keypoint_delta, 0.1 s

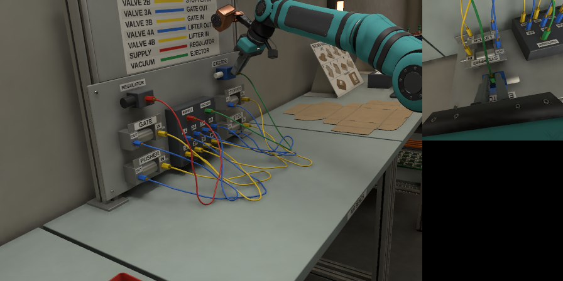R 70 200 1333, -49 79 36, -59 0 -81, 14. Camera 472, -2 31 95, 100 7 0

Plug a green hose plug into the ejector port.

R500502500490497491506497514
